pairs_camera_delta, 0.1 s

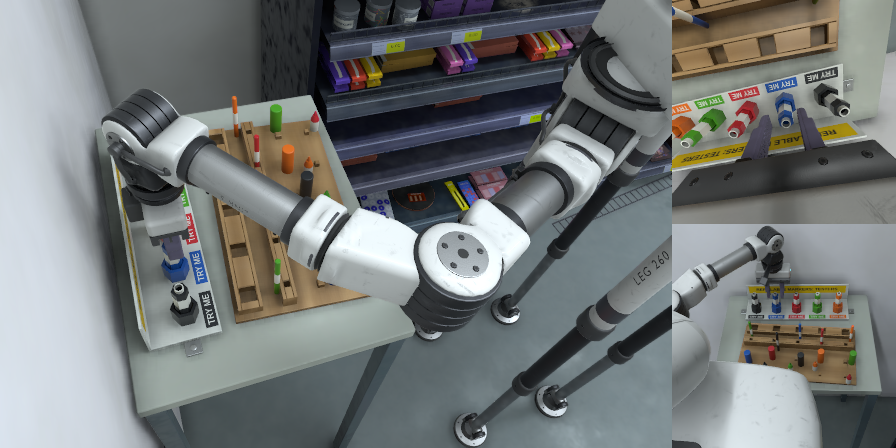R -233 21 776, -10 56 82, 33 80 -51, 36. Base. Camera 776, 11 -56 -82

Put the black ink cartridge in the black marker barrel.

position x=+30 y=-27 z=-19 grip=-14
